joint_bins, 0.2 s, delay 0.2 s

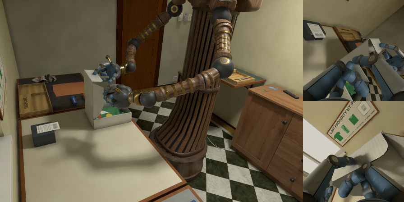R joints 39 46 -104 96 -49 -52 -83, 827 14 1084, 97 23 -2, -2 1 -100, 0, tips 0 -9 176, -26 0 114, 1 9 180, -140 0 161. L joints 58 63 -101 69 -24 42 -102, 837 234 1046, 46 -85 -26, 12 -23 97, 2, tips 0 9 176, -26 0 113, 0 -12 179, -139 0 161. Torso joints 503. Base. Camera 1173 1208 1568, -49 -74 -47, -86 51 9

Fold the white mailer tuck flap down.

124 125 128 115 104 126 147 0 128 131 127 128 128 128 128 128 128 128 128 128 128 128 128 128 128 128 128 3 128 128 128 128 128 128 128 128 128 128 128 128 128 128 128 128
